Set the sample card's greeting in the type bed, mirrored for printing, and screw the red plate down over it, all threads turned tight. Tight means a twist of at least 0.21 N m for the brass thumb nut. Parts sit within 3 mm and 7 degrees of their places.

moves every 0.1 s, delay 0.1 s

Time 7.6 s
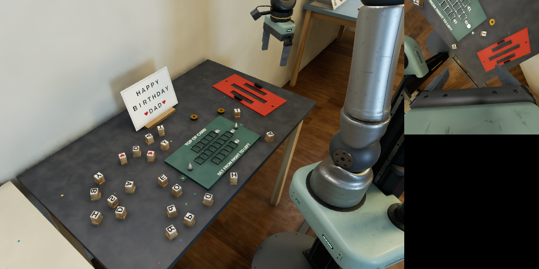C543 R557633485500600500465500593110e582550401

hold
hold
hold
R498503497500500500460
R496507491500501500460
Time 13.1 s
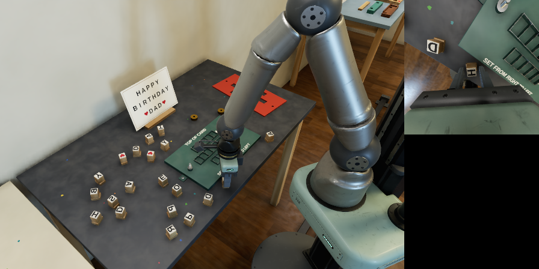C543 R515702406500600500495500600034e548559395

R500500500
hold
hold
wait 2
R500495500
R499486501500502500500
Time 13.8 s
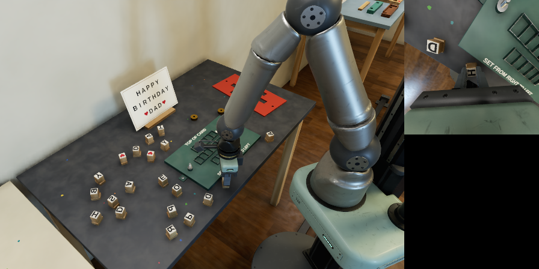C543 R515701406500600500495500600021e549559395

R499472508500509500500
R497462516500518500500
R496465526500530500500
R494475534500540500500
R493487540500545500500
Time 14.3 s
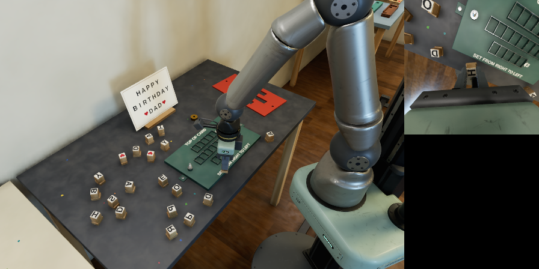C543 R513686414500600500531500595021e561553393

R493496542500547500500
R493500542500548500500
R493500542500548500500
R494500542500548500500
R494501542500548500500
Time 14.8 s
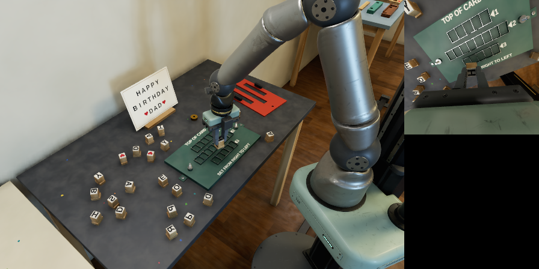C543 R509683437500600499594500534021e552557398

R493503542501548500500e478513513
R493505541501547499500
R494508537500542500500
R495510530500534500500
R497508519500523500500
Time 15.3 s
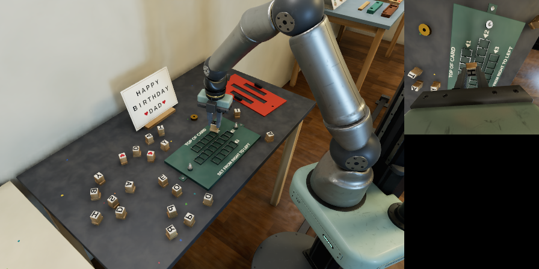C543 R506686459500600499587499450021e540566405

R498505509501512500500
R500502503
R500500501
hold
hold
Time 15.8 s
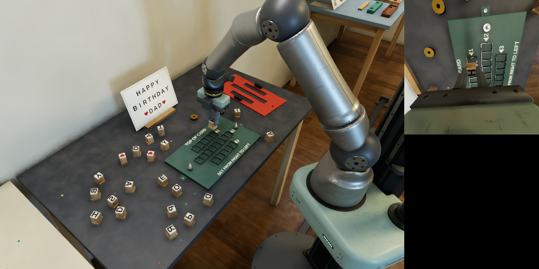C543 R505688463500600500577500437021e538568405

R501500500
R502500501
R502501501499500501500
R501502500
R501506500
R500510499
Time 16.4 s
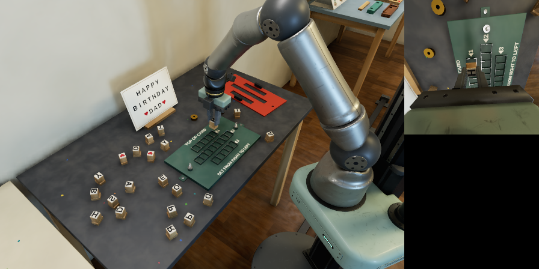C543 R506689463499600499578500437021e538568407

R500514500
R500515500
R501513500
R501511500
R500508500
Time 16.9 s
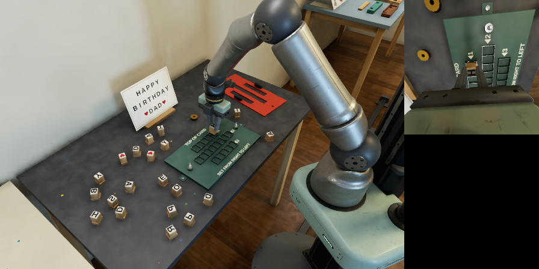C543 R506696463500600499577500437021e534571409

R500507500
R500505500
R500503500
hold
hold
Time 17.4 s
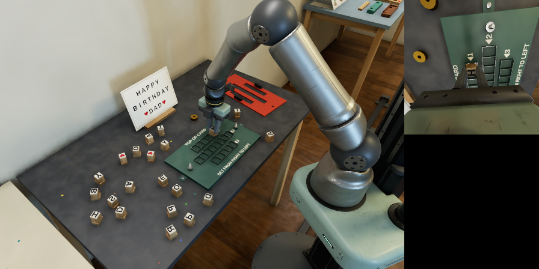C543 R506698463500600499578500437021e534572410

R500500500
hold
hold
hold
R500500500500500500513
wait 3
R500499500
R500496500
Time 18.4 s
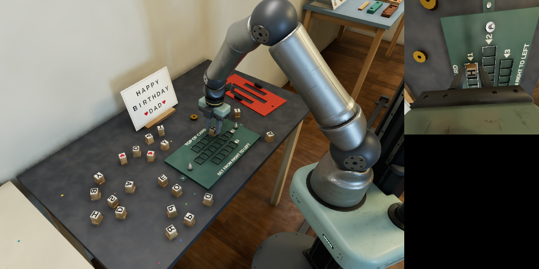C543 R506698463499600499578500437034e534572410

R500491501
R497483500500498499500
R490481499500493500500
R476487497500485500500
R463494497500476500500
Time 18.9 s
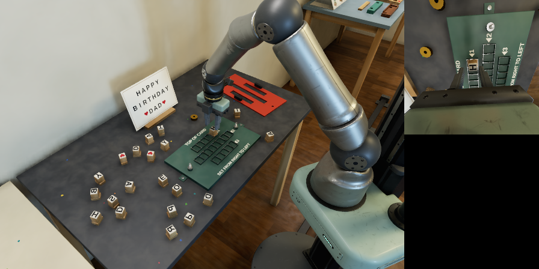C543 R503691463500600499582500443034e535570407

R449499495500468500500
R443500494500463500500
R439501493501461500500
R439501494500461501500
R439503494500461501500
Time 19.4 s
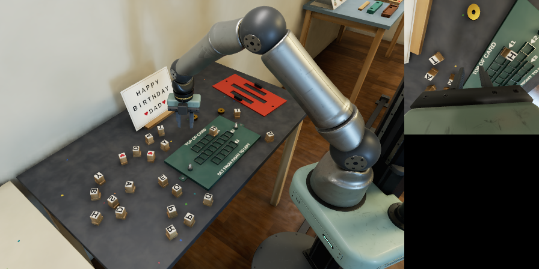C543 R473690460501600500600499506034e525580410

R443506495500463501500
R451509494500469500500
R463510496500476500500
R478507498500486501500
R490504500500494501500
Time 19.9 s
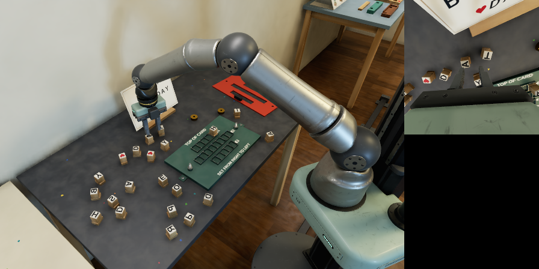C543 R447695457501600499580499560034e515596414

hold
hold
hold
hold
R500504500
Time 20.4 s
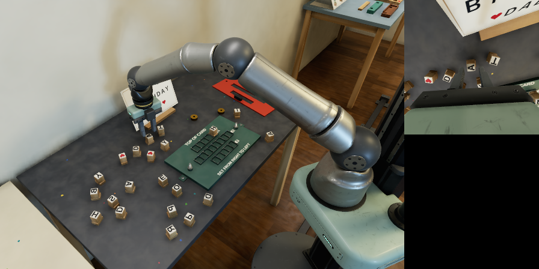C543 R446695457501600499578500562034e515596414

R499509499
R499513499
R500513500
R500510500
R500507500
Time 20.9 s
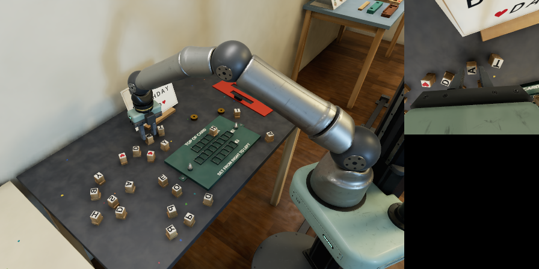C543 R446700457501600499578500562034e513599415

R500504500
R500503500
hold
R500500500
R500499500501500501466
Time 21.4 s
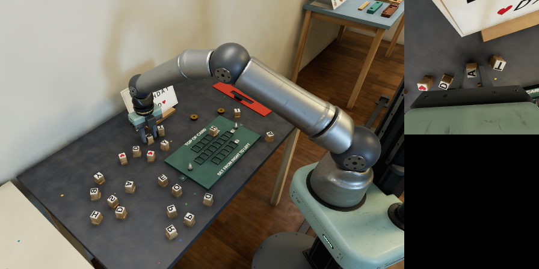C543 R445702457501600500578500562034e513600415

R500500500
R500500500500500500500
hold
hold
hold
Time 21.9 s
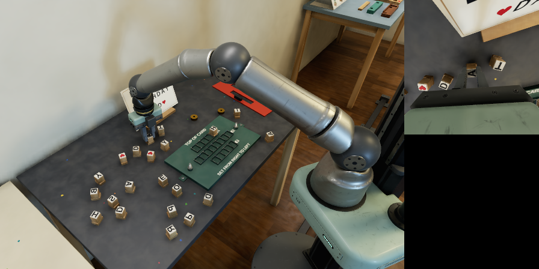C543 R445702457500600500578500562021e513599415

R505494500500503500500
R512485500500508500500
R527470501500519500500
R543460502500530500500
R557464501500539500500
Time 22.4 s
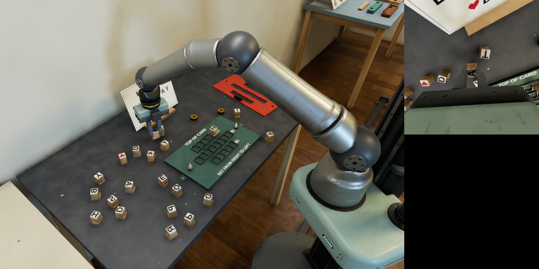C543 R457690457499600501593500538021e520586411

R565477501499544499500
R568491502499546499500
R567500502500546499500
R560507501500542499500
R551510501500536499500
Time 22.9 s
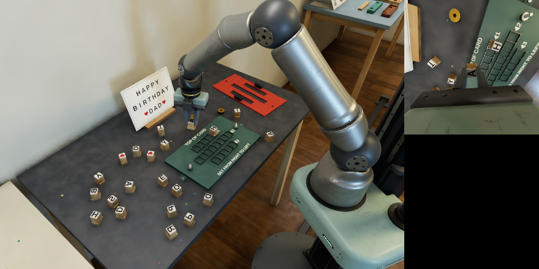C543 R492686458500600500590500456021e535569403

R534509501500523499500
R517506501500511499500
R506503501500504500500
R502501500500501500500
hold
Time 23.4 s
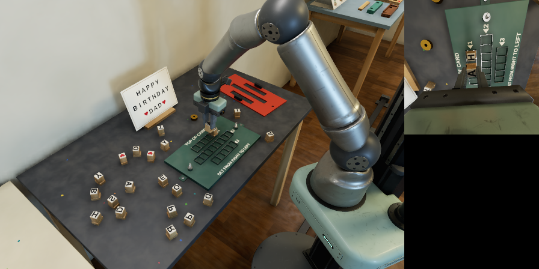C543 R502689459500600500577500436021e537567403

hold
R500505500
R500511500
R500515500
R500515500
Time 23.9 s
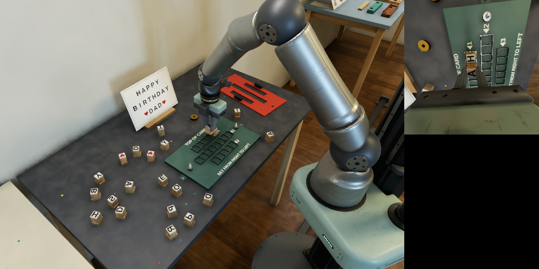C543 R502693459501600500577500437021e535569404

R500513500
R500511500
R500508500
R500506500
R500505500
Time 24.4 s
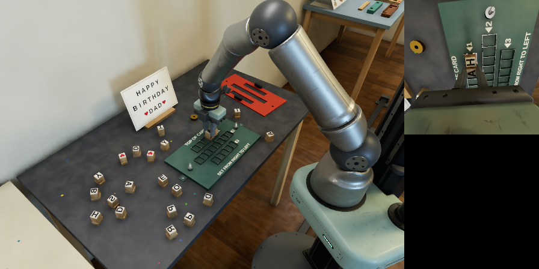C543 R502698458500600500577500437021e532572406

R500503500
hold
hold
R500502500500500500513
hold
hold
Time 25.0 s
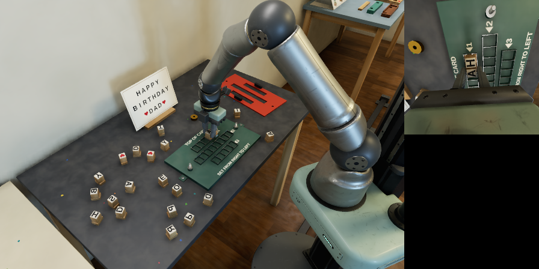C543 R502699458500600500577500437034e532572406

hold
R500496500
R500491500
R500485497
R499479493
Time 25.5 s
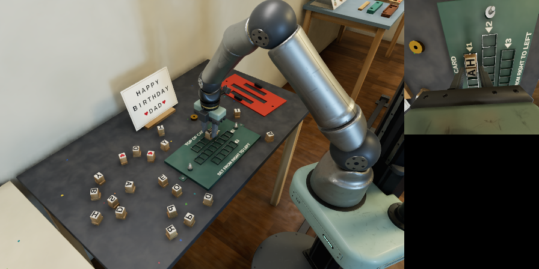C543 R502697458500600500577500437034e533570405

R496481480499499500500
R492490463500498499500
R489497447500497499500
R488500437500496500500
R488500434500496500500
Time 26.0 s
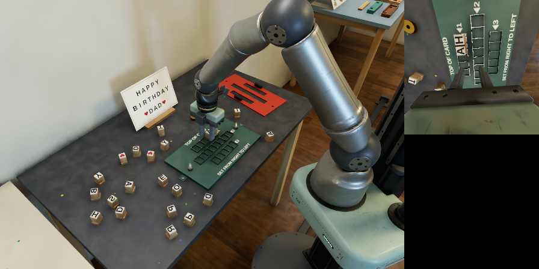C543 R498690439501600500580499439034e539564391

R487500431500496500500
R487500431499496500500
R487500432499496500500
R487501433500497500500
R487502432500497500500
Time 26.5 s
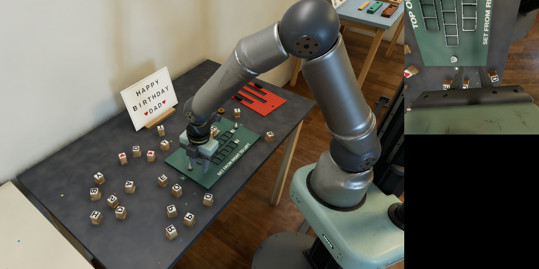C543 R491690401501600500584499446034e543562372

R488505436500496501500
R489509443499496501500
R492510457
R495507475500499500500
R498504489500499500500
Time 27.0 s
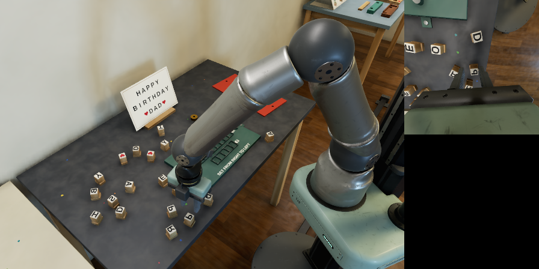C543 R486694372500600500587500450034e542565360

hold
R500500500
hold
hold
R500505500
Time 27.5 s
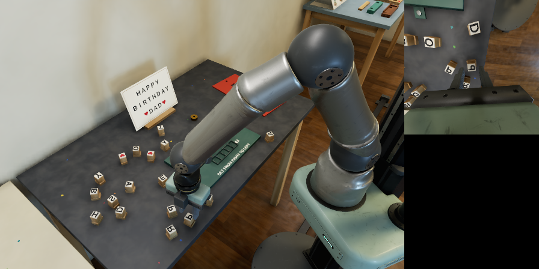C543 R486695370500600500587500451034e542566359

R500510500
R500513501
R500513501
R500511500
R500508500
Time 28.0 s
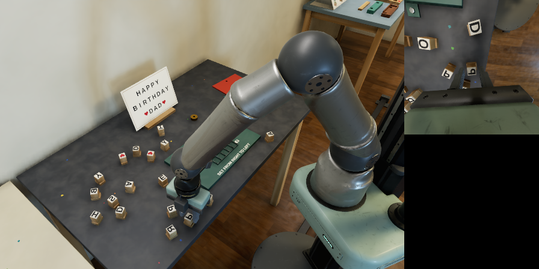C543 R486701370500600500587500451034e538569359

R500504500
R500502500
hold
hold
R500500500500500500466
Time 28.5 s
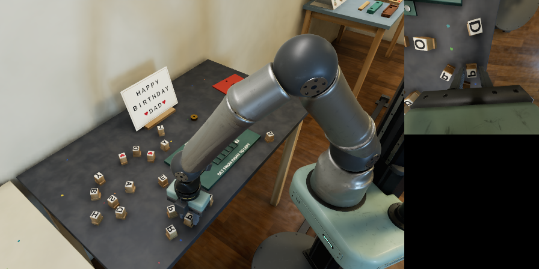C543 R486702370500600500587500451034e537569359

hold
hold
hold
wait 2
R501494503500497500500
R501485508500492500500
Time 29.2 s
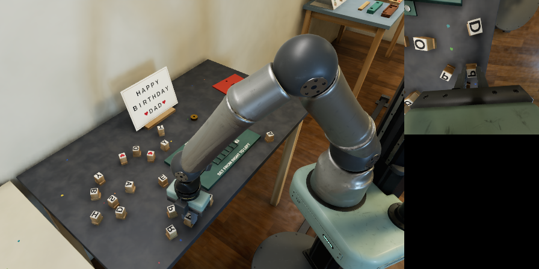C543 R486701370500600500588500452021e538569359

R503471520500480500500
R505461532500468500500
R507464541500459500500
R507476546500453499500
R507489548500451499500
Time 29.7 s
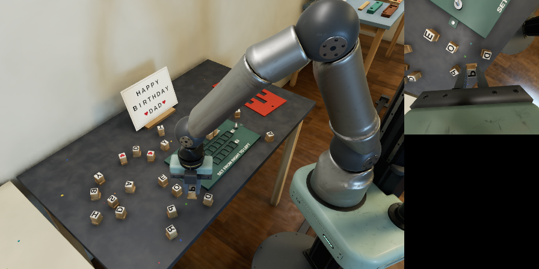C543 R489685389500600500599500514021e548559375

R507497548500450500500
R507500548500450500500
R507500549500450500500
R507500548500450500500
R507500548501450500500
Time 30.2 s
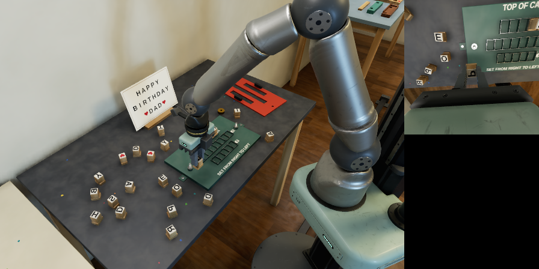C543 R493684416501600499546500589021e549558392

R507500548501450500500
R507501548500450500500
R508502548500450500500
R507503548500451500500
R506507543500455500500e504509535
